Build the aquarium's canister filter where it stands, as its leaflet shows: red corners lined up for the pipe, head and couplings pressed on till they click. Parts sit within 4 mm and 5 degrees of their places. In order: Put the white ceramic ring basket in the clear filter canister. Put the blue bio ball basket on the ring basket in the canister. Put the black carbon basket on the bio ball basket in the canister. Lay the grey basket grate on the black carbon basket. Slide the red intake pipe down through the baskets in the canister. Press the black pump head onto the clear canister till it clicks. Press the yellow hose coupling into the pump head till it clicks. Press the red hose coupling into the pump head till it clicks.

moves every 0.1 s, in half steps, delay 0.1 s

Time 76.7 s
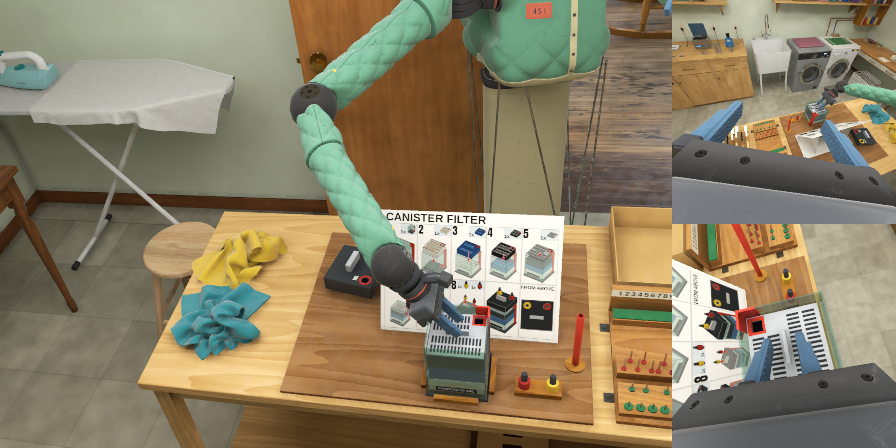C540 R524808515559580487480500402032e452734641 L649677583452543423420514558110e758747637

R574462505502476517500
R604468505502464526500
R617474505500456531500e595468409
R620480506499454534500
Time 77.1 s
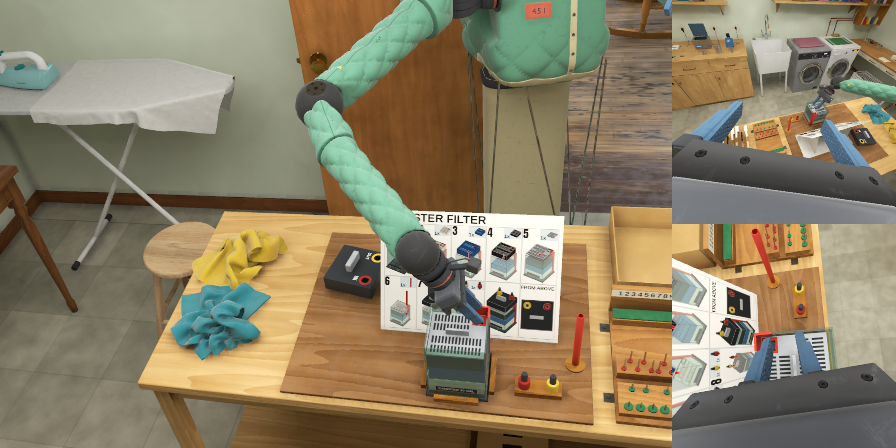C540 R538800516551586497496499400032e459730632 L649677583452543423420514558110e758747637

R619482504497454533500
R617488505494456532500
R615494504490456532500
R606498502490460528500
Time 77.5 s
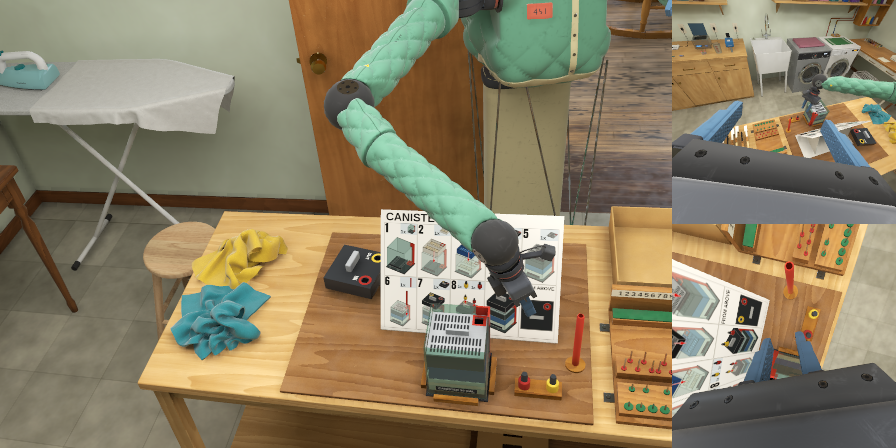C540 R562798516528595509529500404032e477722617 L650677583452543423420514558110e758746637

R593504502490466523500
R572514501492476515500e584500462
R549522504496486509500
R526522502497494504500
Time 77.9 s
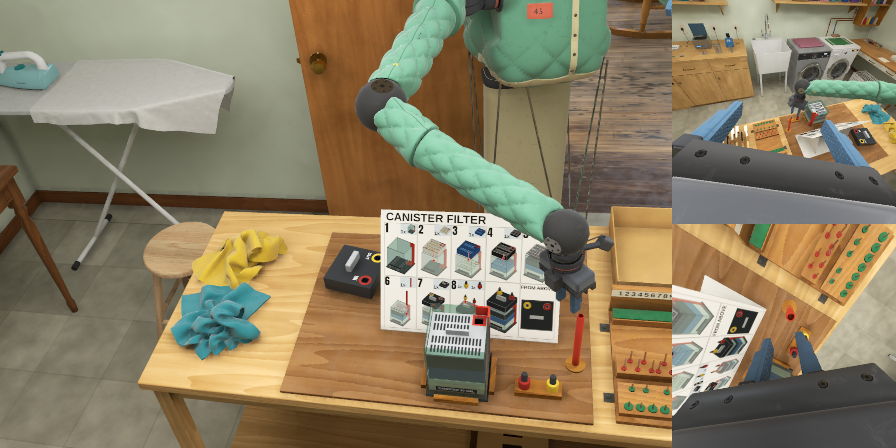C540 R582799516510599507551501414032e494719607 L650677583452543423420514558110e758746637

R508520503
hold
R497502504
hold
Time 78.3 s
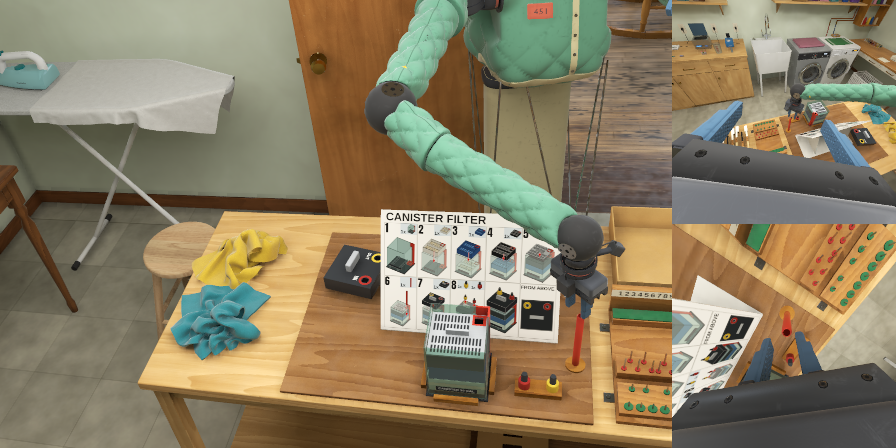C540 R586804516508600506554501416032e498720606 L650677583452543423420514558110e758746637

hold
hold
hold
R496498502
R495498503
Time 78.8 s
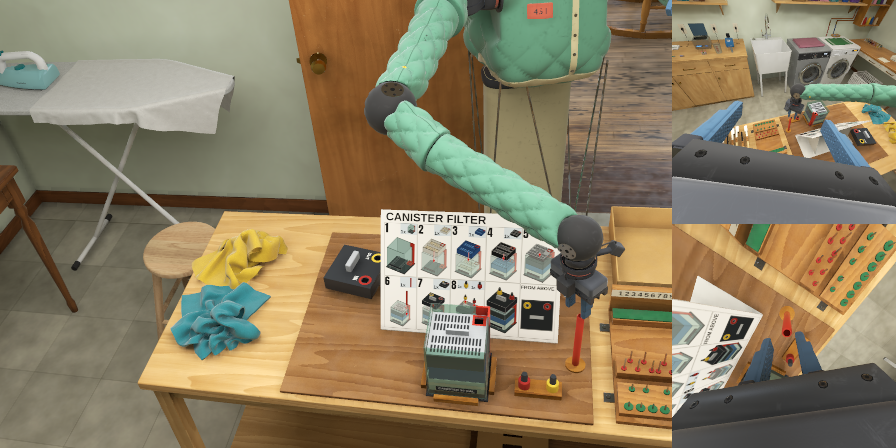C540 R586804516508600506554501416032e498720606 L650677583452543423420514558110e758747637

hold
hold
hold
R502506499
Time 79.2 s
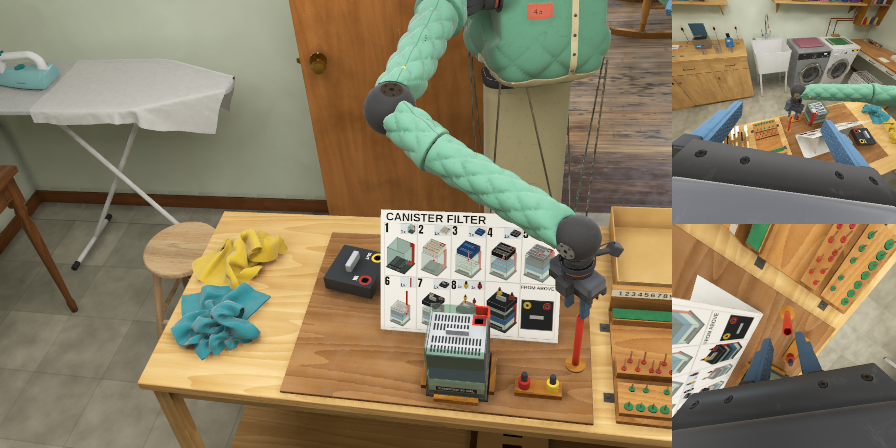C540 R585804516508600506554501416032e498720606 L650677583452543423420514558110e758746637

R504518498499500498500
R504530498
R504534498
R503528501
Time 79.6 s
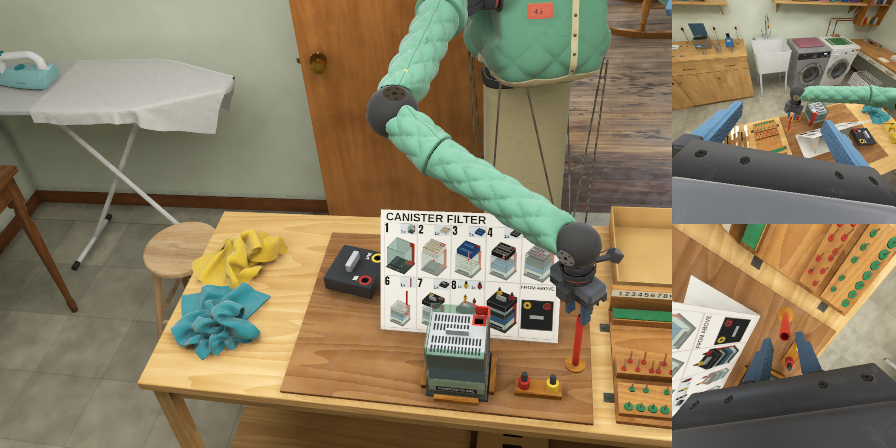C540 R586809515509599506553500415032e499723606 L650677583452543423420514558110e758747637

R502520504
R499506503
hold
hold
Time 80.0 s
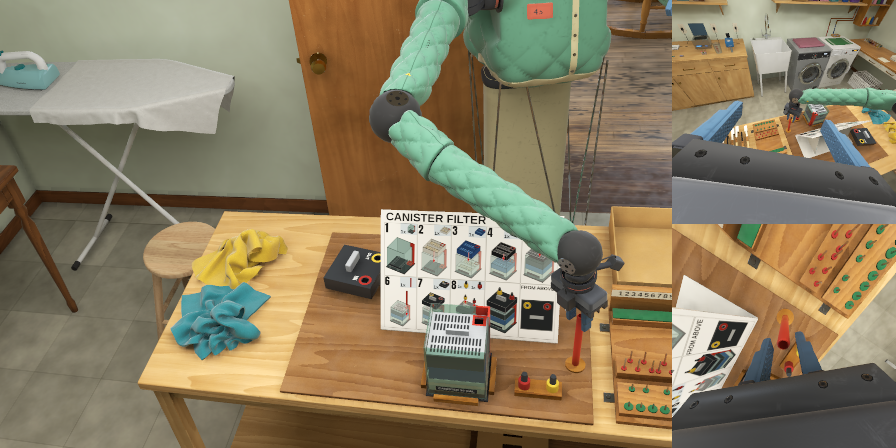C540 R587813515509599506554500416032e500725605 L650677583452543423420514558110e758746637

hold
R499498503500500500468
hold
hold
R496496502
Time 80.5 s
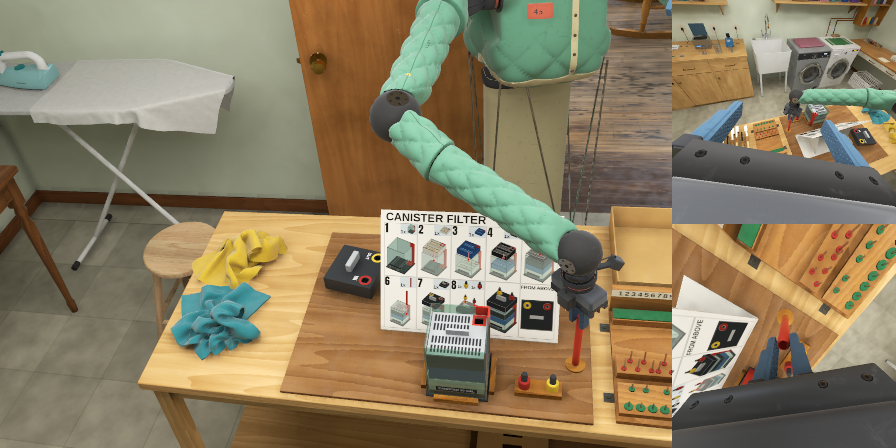C540 R587813515509599506554500416015e500725605 L650677583452543423420514558110e758747637

R496494502
R499482503
R499466503
R499452503
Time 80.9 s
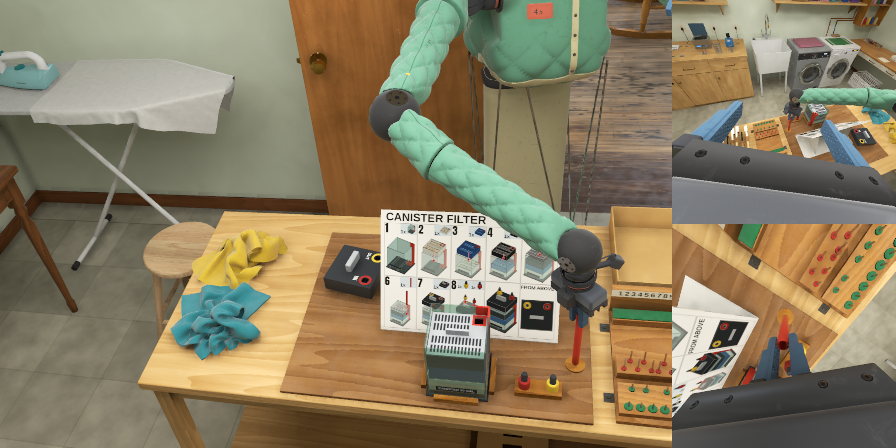C540 R587811515509599506553500416014e500725605 L650677583452543423420514558110e758747637

R493444504
R474432507
R449424510
R422420515e455464518
